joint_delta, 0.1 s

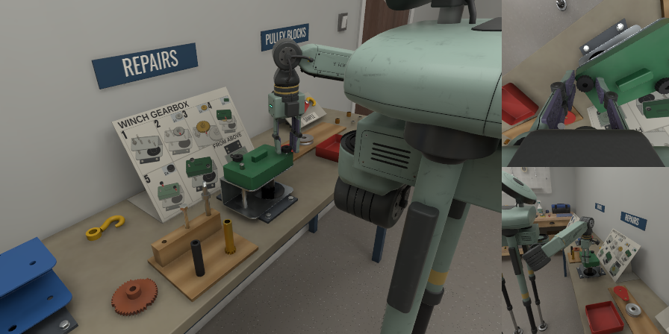R joints 91 107 -60 126 -58 102 72, 528 -128 163, 1 0 -100, 50 87 0, 36. Torso joints 572. Base. Camera 29 531 536, 62 -63 -47, -73 -68 -5

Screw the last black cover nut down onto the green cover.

R492486505499494513222500
